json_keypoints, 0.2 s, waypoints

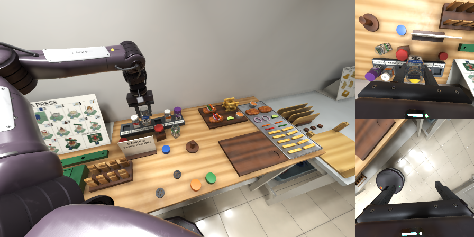R 362 -506 269, 0 0 -100, 0 -100 0, 110. L 491 337 212, 0 0 -100, -56 83 0, 43. Base. Head 20 44. Camera 132 27 619, 67 25 -70, 34 -94 0
{"right": {"points": [362.2, -506.7, 388.6, 362.0, -441.4, 268.7, 361.9, -571.4, 268.4]}, "left": {"points": [490.9, 337.4, 331.7, 473.1, 363.4, 211.7, 508.5, 311.3, 211.7]}, "base": [0.0, 0.0, 0.000], "head": [0.352, 0.775]}

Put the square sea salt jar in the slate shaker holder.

{"right": {"points": [362.0, -505.9, 389.1, 361.7, -440.6, 269.2, 361.6, -570.6, 268.9]}, "left": {"points": [507.1, 339.9, 351.0, 494.8, 366.3, 231.0, 519.2, 313.4, 231.0]}, "base": [-0.1, 0.2, 0.000]}
